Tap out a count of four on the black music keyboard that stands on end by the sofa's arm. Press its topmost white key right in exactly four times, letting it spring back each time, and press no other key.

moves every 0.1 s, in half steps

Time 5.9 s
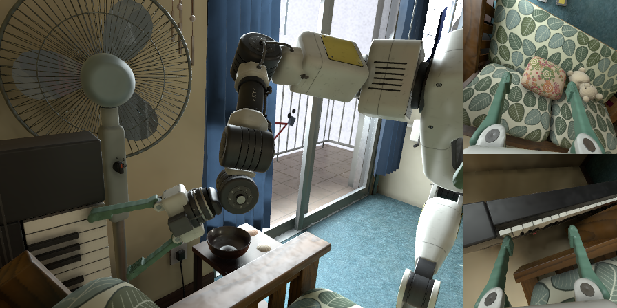C518 R446590380410542486541591506124e514507449 L593542342500600500582500443124e666462337

R504500495
R485500520
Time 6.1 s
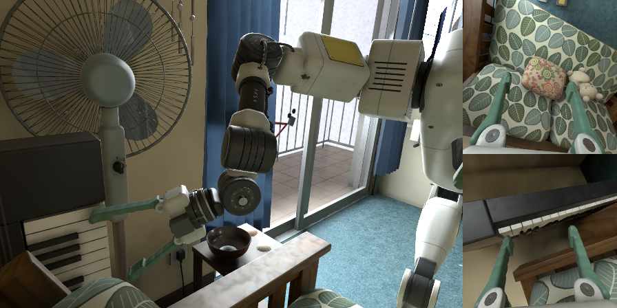C518 R446590380410542486541591506124e514507448 L593542342500600500582500443124e666462338

R481500525
R490500515 L500500500
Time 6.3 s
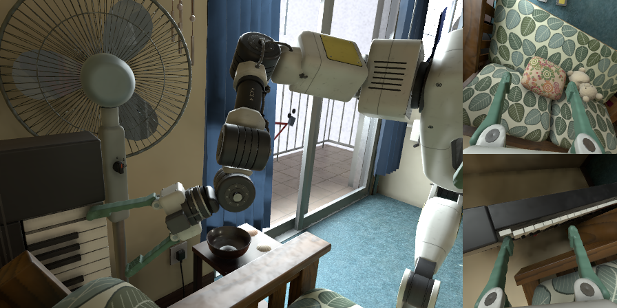C518 R444590382410542486541591506124e514506451 L593542342500600500582500443124e666462337

R496500505
hold
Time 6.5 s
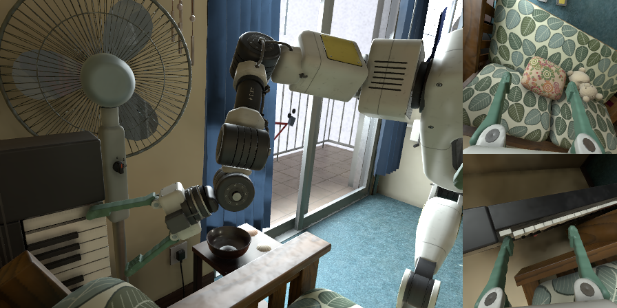C518 R444590383410542486541591507124e514506451 L593542342500600500582500443124e666462337

R501500498
R506500491
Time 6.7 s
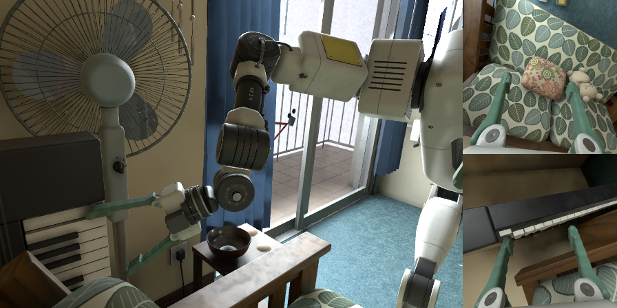C518 R444590382410542486541591506124e514506451 L593542342500600500582500443124e666462337

R517500479 L500500500
R520500471
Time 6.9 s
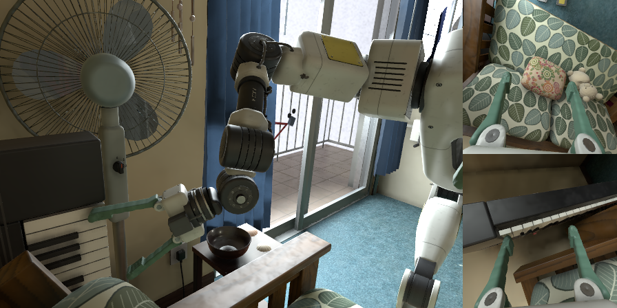C518 R446590381410542486541591507124e514507449 L593542342500600500582500443124e666462337

R504500495
R485500520
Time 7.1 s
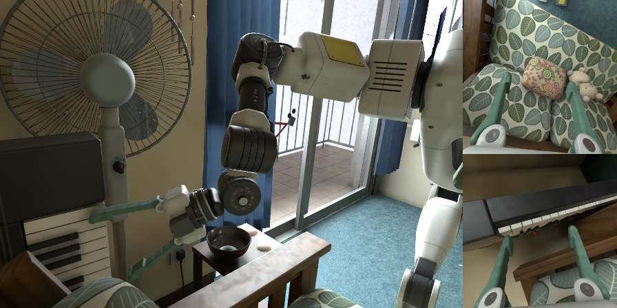C518 R446590380410542486541591506124e514507448 L593542342500600500582500443124e666462338

R481500525
R490500515 L500500500
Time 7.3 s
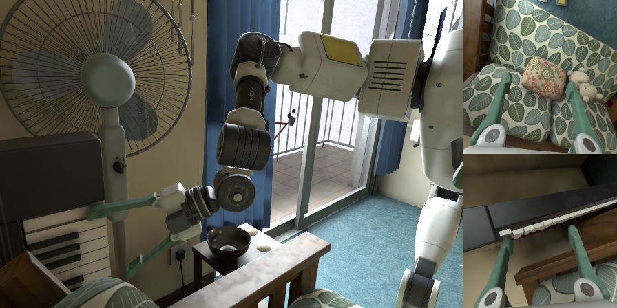C518 R444590382410542486541591506124e514506451 L593542342500600500582500443124e666462337

R495500507
R497500503
